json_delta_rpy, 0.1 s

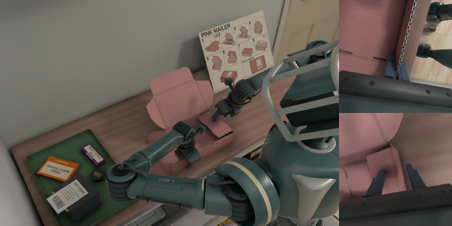R 463 -96 89, 42 10 -90, -4 -99 -12, 50. L 380 119 20, 5 -21 -98, -100 4 -6, 3. Base. Camera -245 635 1021, 61 -41 -68, -56 -83 0

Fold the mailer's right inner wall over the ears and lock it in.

{"right": {"position": {"x": 1.3, "y": 1.5, "z": -5.5}, "rotation": {"roll": -1.4, "pitch": -0.4, "yaw": 0.2}}, "left": {"grip": 0.00}}
